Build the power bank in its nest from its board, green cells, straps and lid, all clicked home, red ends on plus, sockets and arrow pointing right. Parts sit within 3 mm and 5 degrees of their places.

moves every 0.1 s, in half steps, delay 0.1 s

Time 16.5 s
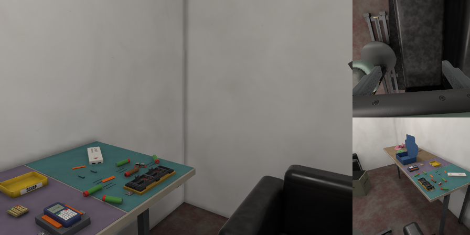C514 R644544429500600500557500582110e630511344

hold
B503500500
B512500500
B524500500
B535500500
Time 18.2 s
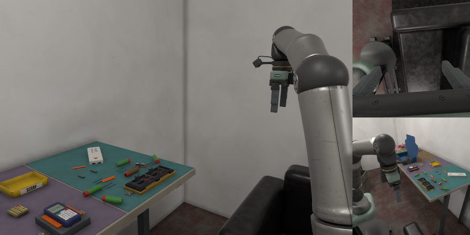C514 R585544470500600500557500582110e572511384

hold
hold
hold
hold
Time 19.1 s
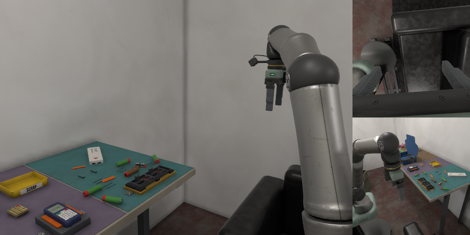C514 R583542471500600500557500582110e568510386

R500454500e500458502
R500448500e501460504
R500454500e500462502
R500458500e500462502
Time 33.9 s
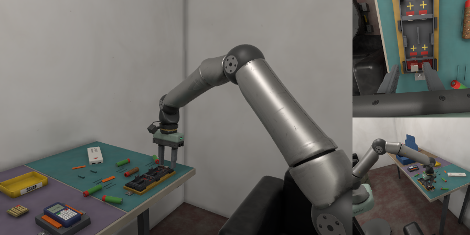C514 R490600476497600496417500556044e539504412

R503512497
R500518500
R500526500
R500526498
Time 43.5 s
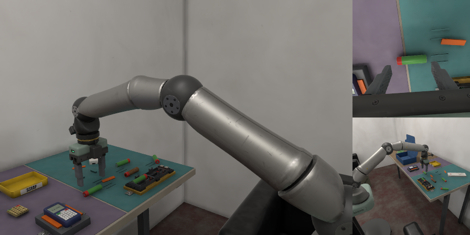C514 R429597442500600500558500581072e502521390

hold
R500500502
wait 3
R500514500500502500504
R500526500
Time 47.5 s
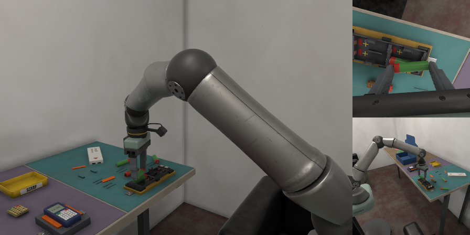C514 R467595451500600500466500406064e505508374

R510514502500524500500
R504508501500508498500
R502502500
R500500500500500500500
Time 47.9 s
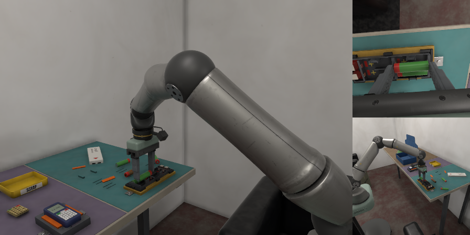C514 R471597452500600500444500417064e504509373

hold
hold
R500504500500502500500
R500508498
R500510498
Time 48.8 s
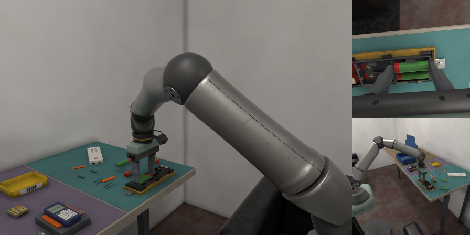C514 R471600452500600500443500418064e504510374

R500524500500500500500
R500520500
hold
R500508500
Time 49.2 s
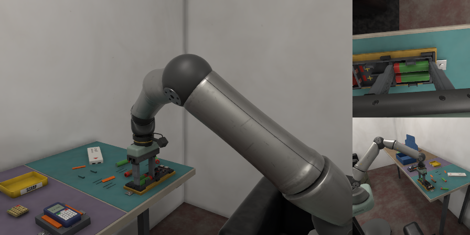C514 R471602452499600500443500418064e503511374

R500502500
hold
R500500500
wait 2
R500500500500500500512
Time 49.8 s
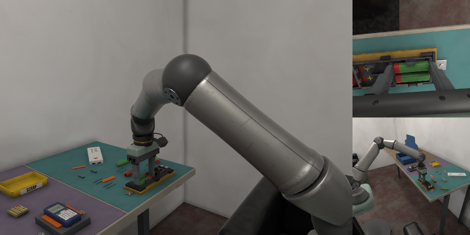C514 R471602452500600500443500418064e503511374

hold
hold
hold
R498492502
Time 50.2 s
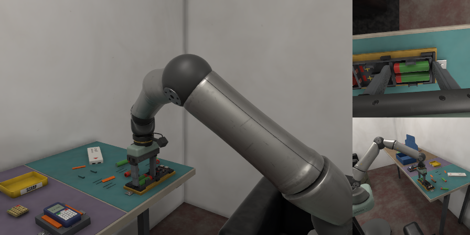C514 R471602452500600500443500418076e503511374

R494478509502500502500
R485474527505502505500
R471482553506504508500
R456494576509504512500
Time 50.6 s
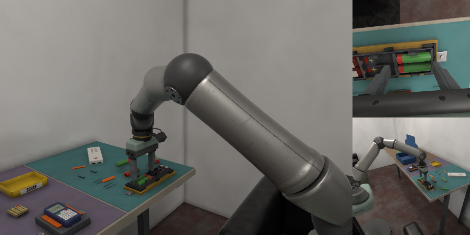C514 R468597456497600503442500418076e504510375

R448500593512504517500
R444500602514506518500
R443500604514506520500
R442500600514504520500
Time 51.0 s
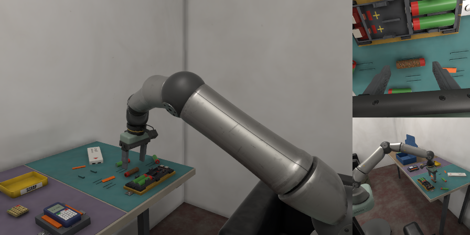C514 R456597477486598512439501421076e502519388

R447498597514506518500
R455500578511504515500
R469500552508502512500
R484500527505502507500
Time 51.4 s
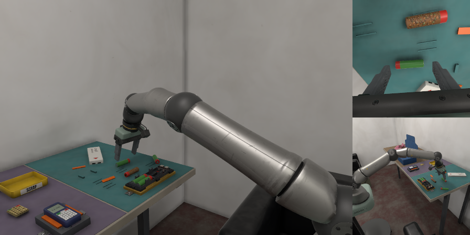C514 R446597496475595520436500423076e503532403

R493498511
hold
hold
hold
R495518503
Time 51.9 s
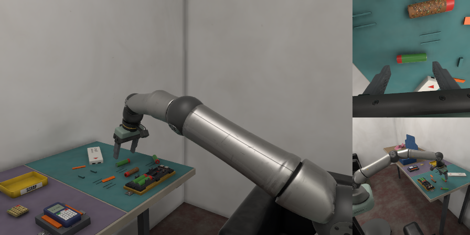C514 R444596498473594522436499423076e504535407

R490534506
R492534506
R500524502502500500500
R500516500
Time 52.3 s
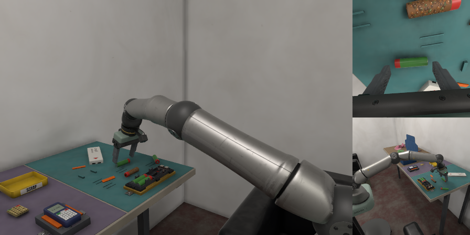C514 R443602499473594522436499423076e504539408

R498512500
hold
hold
hold
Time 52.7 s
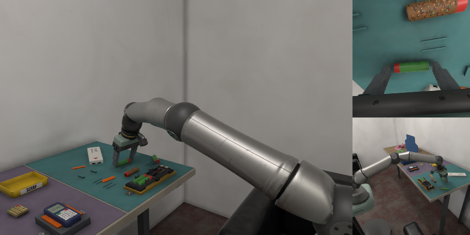C514 R443605499473594522436500423076e503539408

R502500500500500500460
R500500500500500500460
R500500500500500500460
R500500500500500500490
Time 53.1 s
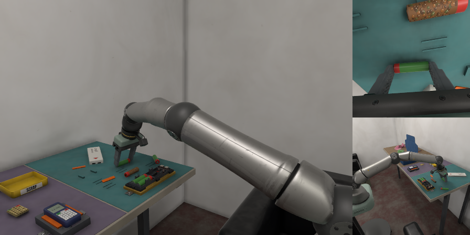C514 R443605499473594522436500423064e503539408

R505488495498500498490
R513470489497500495490e499482485
R534462469494498492500e497460470
R564470445489494485500e498438454
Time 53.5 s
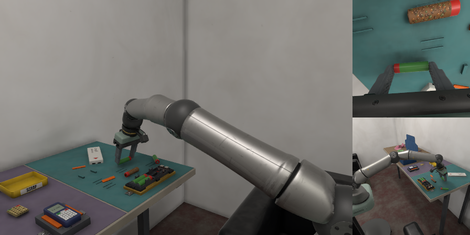C514 R444602498475594521436500423064e503537406

R587476426485492478500e500430445
R598478414481492475500
R597482416481492475500
R589486426481494477500
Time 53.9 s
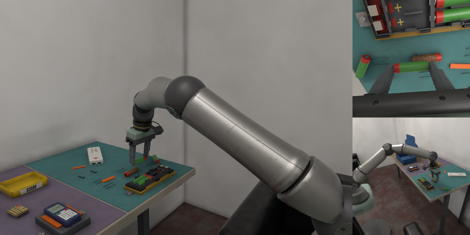C514 R465595480489599509441501420064e503522394

R564498445486496482500
R535514471492496488500
R513518489
R505510497
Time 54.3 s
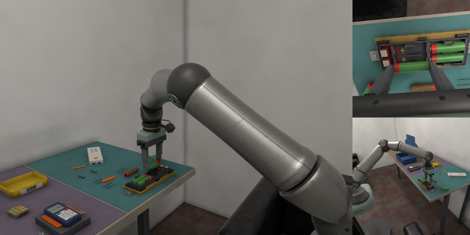C514 R476596470500600500444500417064e505515388

hold
hold
R500504500
R500508500
R500512500
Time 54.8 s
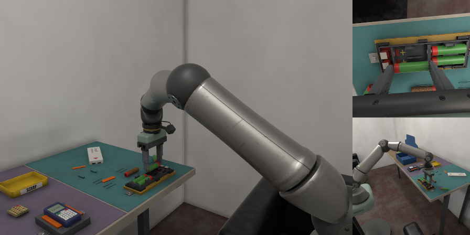C514 R476597470500600500444500417064e505515387

R500512500
R500510500
R500508500
hold
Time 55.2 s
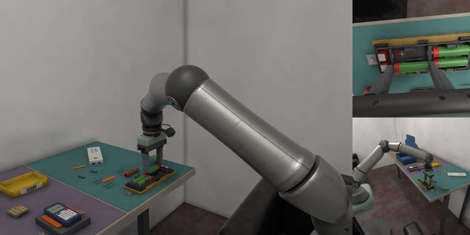C514 R476599470500600500444500417064e504516388

hold
R502502500500500502510
R502502500500500502508
R500498500
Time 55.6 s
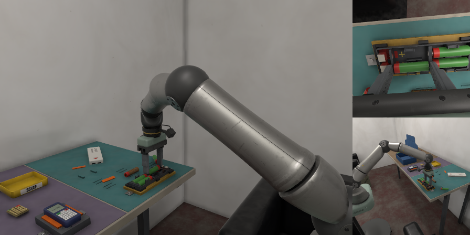C514 R476600470500600500444500417074e504516388

R498488500
R502482502
R516488520
R528496537
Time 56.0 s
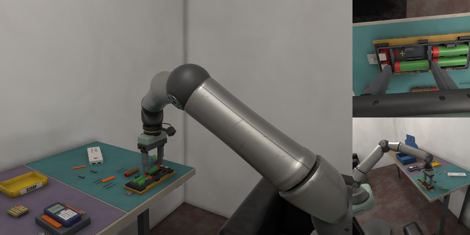C514 R477598470499600500444500417072e505515388

R530504538
R522508528
R511512515
R503516505
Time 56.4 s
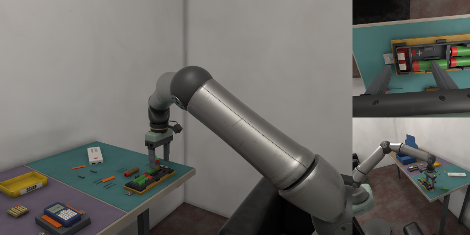C514 R482598478499600500444500417072e507517394

R500520500
R500524500
R500520500
R500514500
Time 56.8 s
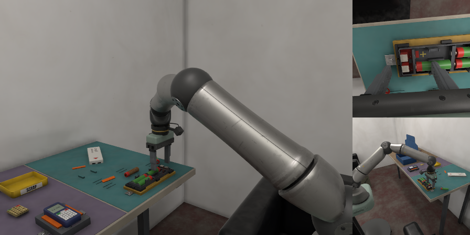C514 R483600478499600500444499417072e507518395

R500502500
R500490500501500496500
R500488500
hold
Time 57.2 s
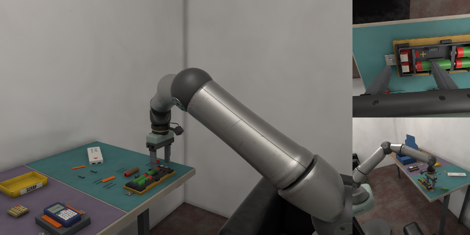C514 R483600478499600499444499417072e507518395

hold
R500496510499492504504
R498494526499480512500
R493496556498456528500e537510562
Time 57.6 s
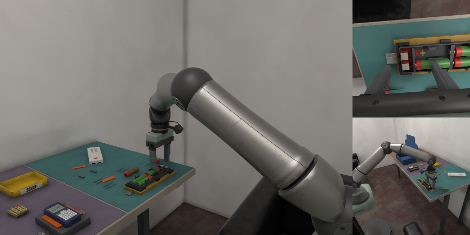C514 R482599479499600499446499416076e508517396

R487496585498430543500
R488496606504416552500
R487494608511416558500
R491494584514436548500
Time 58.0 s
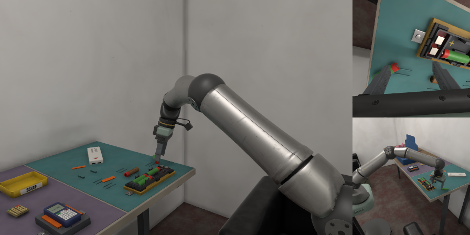C514 R480598493477597493484490402076e520524415

R496496552513460534500
R495496523508482518500
hold
hold
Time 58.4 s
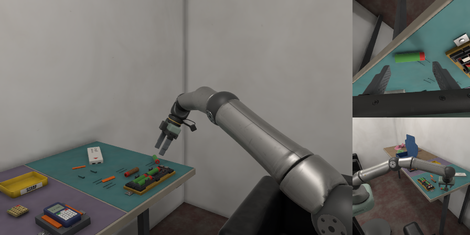C514 R479597509452587487528500404076e532536430

R500500500500500500500
hold
hold
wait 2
R492514498496500509500
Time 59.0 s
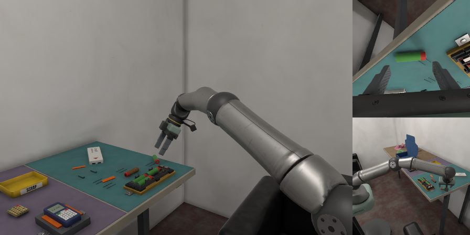C514 R479597509452587487528501404076e532536431

R486528497492498517500
R490532498495498511500
R496524499499500504500
R498520498
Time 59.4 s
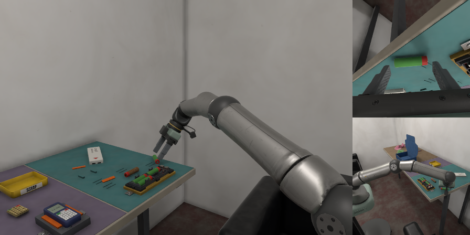C514 R477602508445582483529500404076e533539433

R502516500
R500506500
hold
R500500500
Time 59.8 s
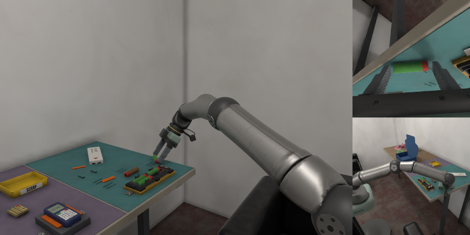C514 R477605508445582483528500404076e533540433

hold
R500500500500500500460
R500500500500500500460
R500500500500500500460
R500500500500500500490
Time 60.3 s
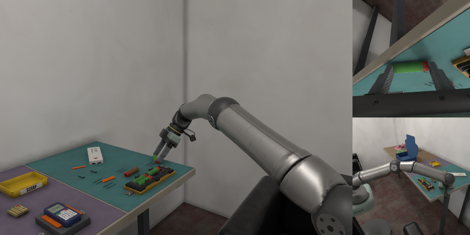C514 R477605508445582483528500404064e533540433

R500496500502498500490
R499476496506494499490
R501458488511484498500
R503456470526462496500
R504466456541440493500
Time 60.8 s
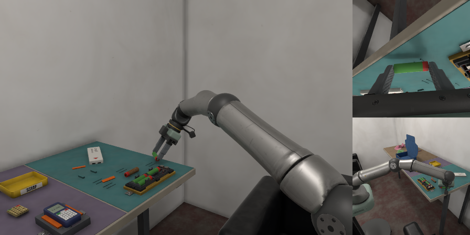C514 R477600507447583484534504406064e532536431

R503478441548424488500e468428441
R506494438548414486500e467436437
R507500436544410486500
R509500436541408483500
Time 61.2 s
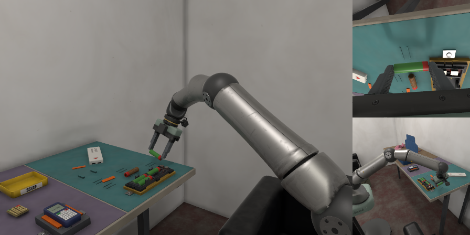C514 R478595495460591488578527444064e527520418

R507498436535404481500
R504498437531404480500
R506498438527404480500
R506498438521404478500
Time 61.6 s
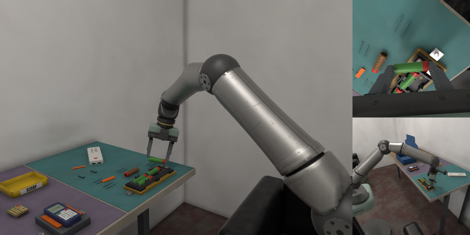C514 R479595481479598494596521519064e524509406

R506498446515412479500
R504500454510426482500
R503506470507454487500
R501512486503478495500
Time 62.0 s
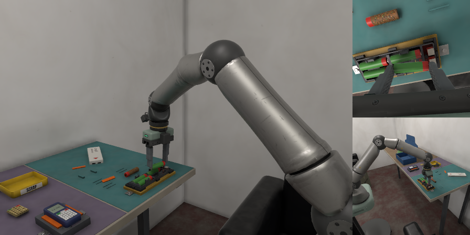C514 R481595469497600499564503576064e524502397

R499510496498492498500
hold
R500500500
hold
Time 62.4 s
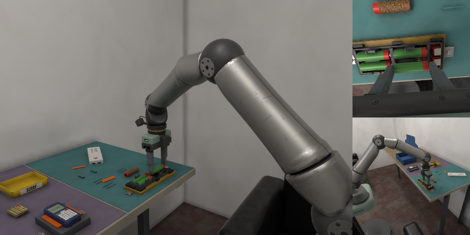C514 R481597467500600500556500583064e523502396

hold
R500504500
R500508500502502500500
R500510500
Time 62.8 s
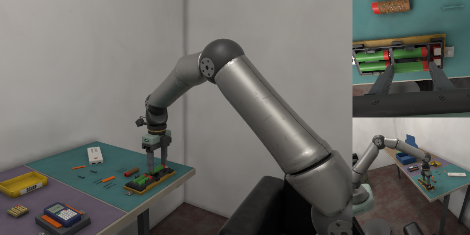C514 R481597467500600500557500582064e523502396

R500510500
R500510500
R500508500
hold
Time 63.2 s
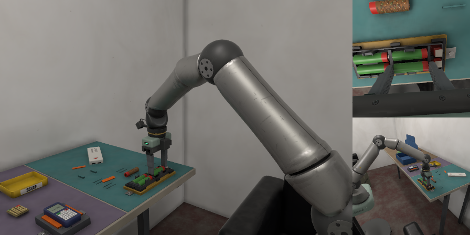C514 R481599467500600501557500582064e523503396

hold
R502502500500500500510
R502502500500500500508
R500498500
